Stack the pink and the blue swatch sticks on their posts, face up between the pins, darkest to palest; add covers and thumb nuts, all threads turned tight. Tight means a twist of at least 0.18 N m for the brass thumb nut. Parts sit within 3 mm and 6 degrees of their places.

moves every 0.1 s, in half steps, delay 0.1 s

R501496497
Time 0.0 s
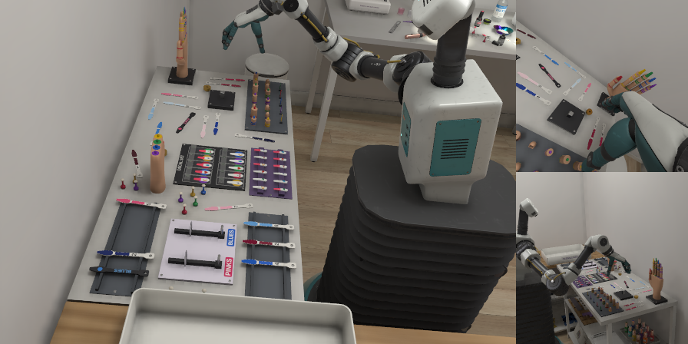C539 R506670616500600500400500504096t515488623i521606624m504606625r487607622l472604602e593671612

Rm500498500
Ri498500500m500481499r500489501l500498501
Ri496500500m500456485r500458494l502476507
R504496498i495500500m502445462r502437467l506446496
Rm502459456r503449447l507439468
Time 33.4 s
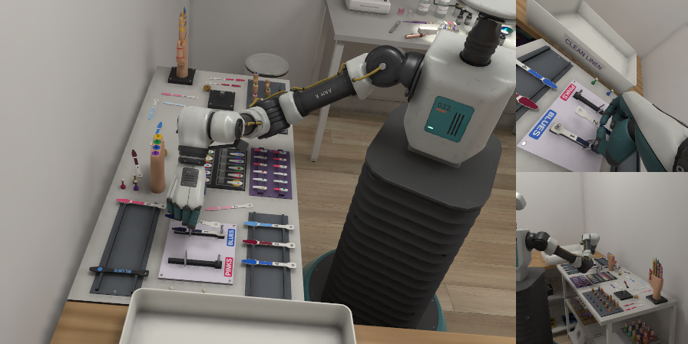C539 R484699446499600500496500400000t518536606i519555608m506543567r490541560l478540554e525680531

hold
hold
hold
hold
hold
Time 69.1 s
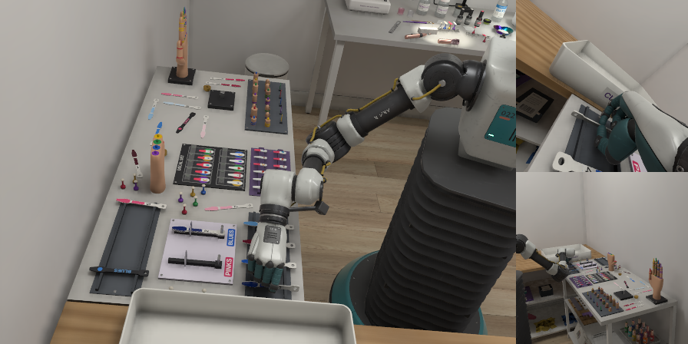C539 R529712415496593464490464407000t518539606i520552608m507545563r490543556l478541551e569689523

Rt501504498
Rm500500501
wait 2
Rt501502499i501498499
Rt500499500i500499500m500500499
Rt500498500i500502500
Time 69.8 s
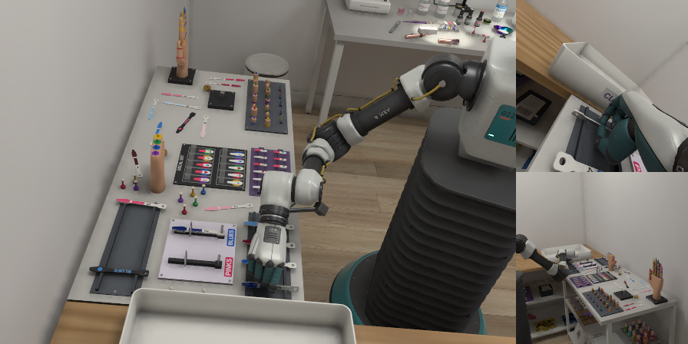C539 R529712414496593462491462408000t518539606i519552608m507544564r490543556l478541551e569689525

Rt500495500i499504500
Rt500491502i498511500m500499503r500499502l500499501
Rt500493501m500499506r500498504l500499504
Rt500497500i499506500r500499503l500499503
Ri500501500m499500506r500497504l501499505
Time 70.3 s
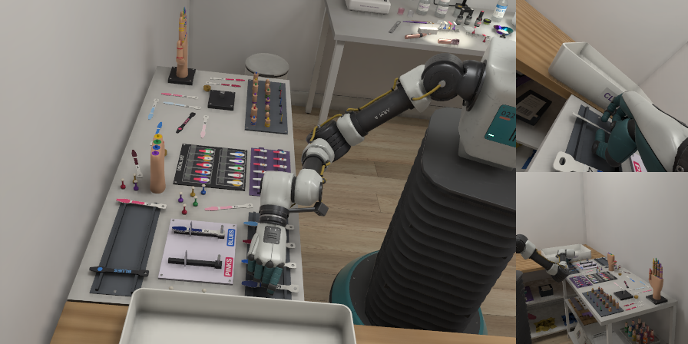C539 R529712414496593463491462408007t518531607i518563608m507543567r490541559l478540554e569689525

R502496499514500498500m499500506r500499505l501499504
R502494499538500496500l501499504
R501490497557500494500r500501503
R502488499557500494500
R505490506536500497500r500500501l500500501
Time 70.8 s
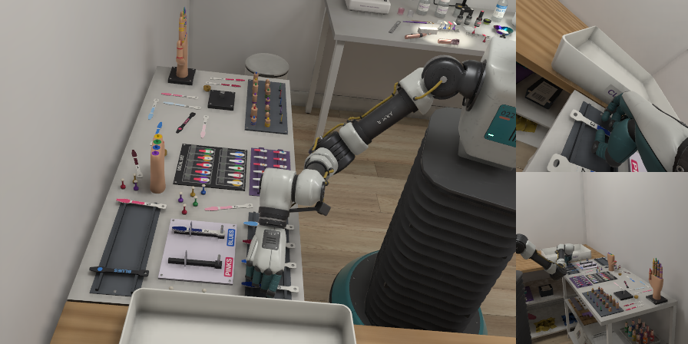C539 R529712415499599489490489401007t518531606i518563608m506543574r490540565l479539559e570690513

R506494517r500500501
R504496523503500501500
R502492519
R503484512
R504474505
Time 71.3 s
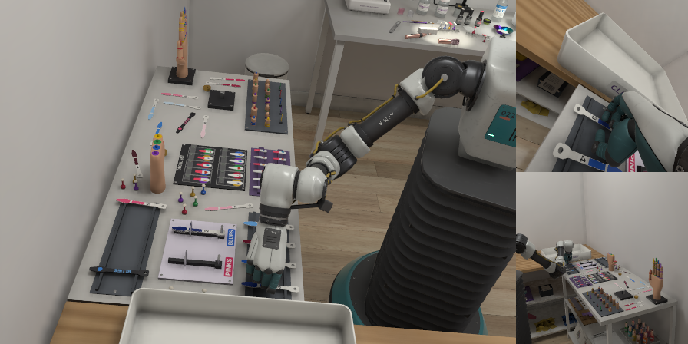C539 R529711419500600500490500401007t518531606i518563608m506543574r490540566l479539560e570689507

R503464497
R500462491
R501474493
hold
hold
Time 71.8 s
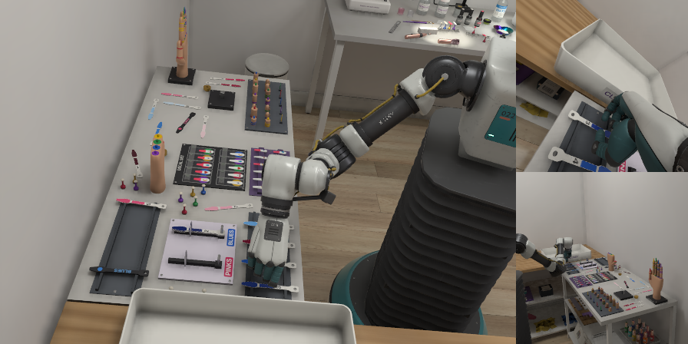C539 R529705418500600500490500401007t518531606i518563608m506543574r490540566l479539560e569687505

R503496497500496500500t500502500i500498500
R505496491500492500500t500502499i500498499l500500499
R506496489500492500500t500501500i500499500l501500500
R505496491500494500500t500502499i500498499r500500499l500500499
Rt500503499i501496498m500500497r500500497l501500497
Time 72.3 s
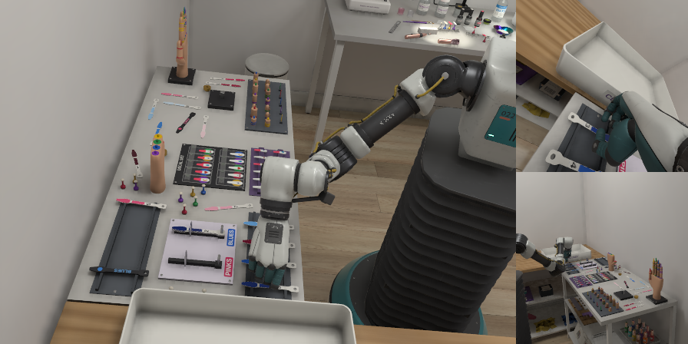C539 R530705416500600500494500400005t518533606i518562608m506543574r490540566l479539559e569687503

R502496499498498501500t500499501i500499500m500500501r499500500l500500501
Rt500499501r500500501l500500501
Rr500500502
hold
R503502501
R503516503
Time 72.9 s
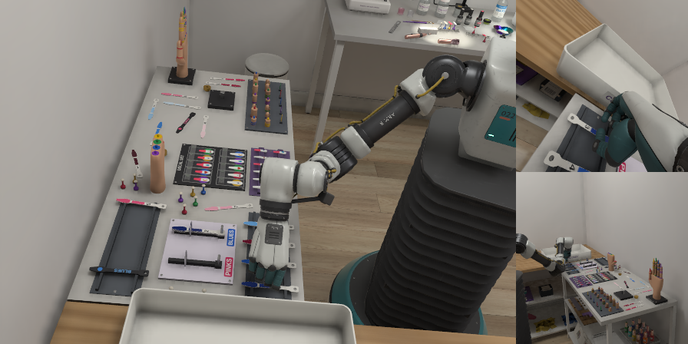C539 R530705416500600499496499400004t518533606i518561608m506543574r490540566l478539559e569687502

R503528503502500499500
R501530502
R502524499
R503516501
R503508503
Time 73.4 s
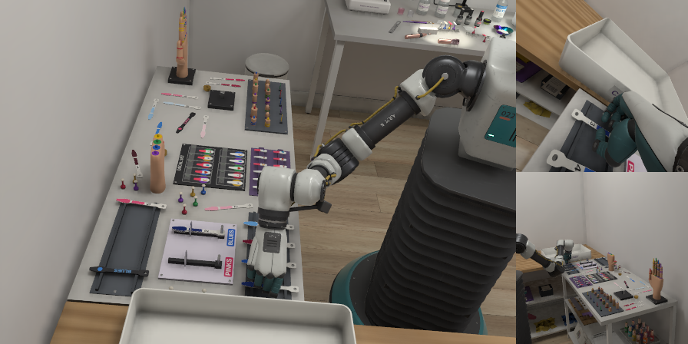C539 R529712416500600500496500400004t518533606i518561608m506543574r490540566l478539559e571689502

hold
hold
R502496499t500505500i501495500
hold
Ri501495500
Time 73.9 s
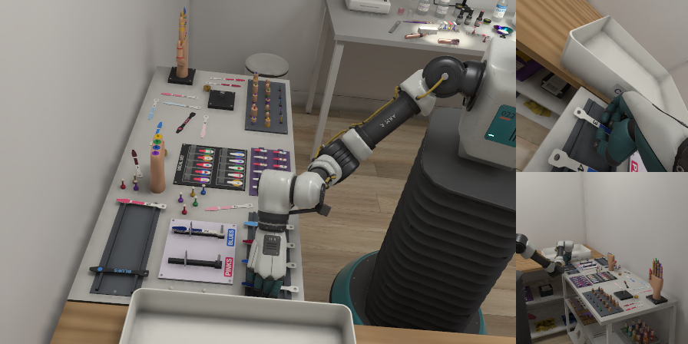C539 R530713416500600500496500400001t518535606i519559608m506543574r490540566l478539559e571689503

Ri500495500
Rt500498499i500498499
Rt500500498i500498498m500500497r500500498l500501498
Rr500500497l501500497
Rt500503499i500497499m500500497l501500497
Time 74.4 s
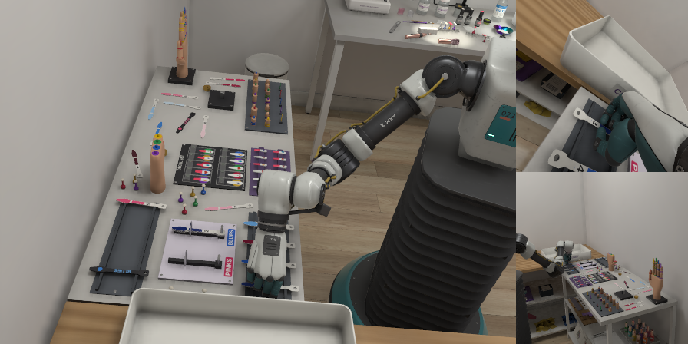C539 R530713416500600500496500400000t518535606i519555608m506543573r490540565l478539558e571689503

Rm500500497r500500497l501500498
Rm500500497l500501498
Rm500500497r500501498
Rm500501498r500501498
R503486501
R503468501
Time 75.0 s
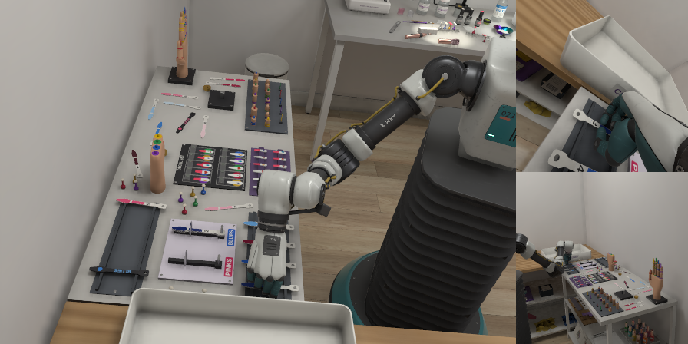C539 R530713416500600500496500400000t517535606i519555608m506544568r490541561l479540555e571689503

R492448510
R472438526
R448444546
R430466563
R419486572500502500500
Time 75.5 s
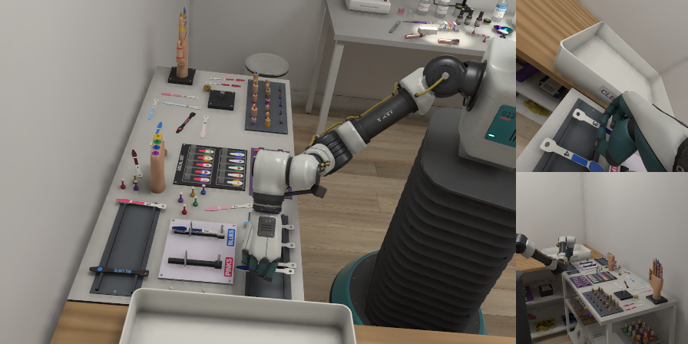C539 R524702420500600500496500400000t517535606i519555608m506544567r490541560l479540555e565683506

R416494576
R417496573
R415496574500502500500
R417496573
R423494568
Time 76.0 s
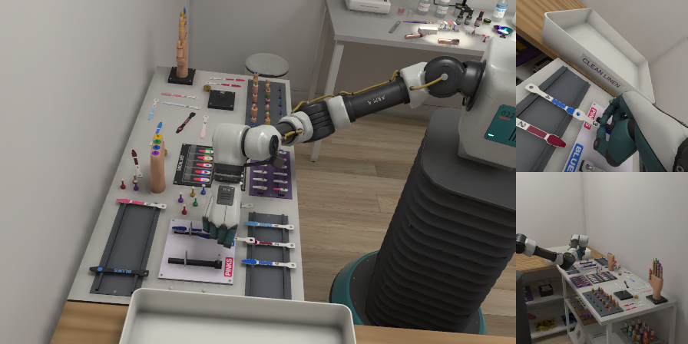C539 R502701439501600500494500400000t517535606i519555608m506544567r490541560l479540555e554670520

R439498554499502503500
R462506537
R483510521
hold
hold
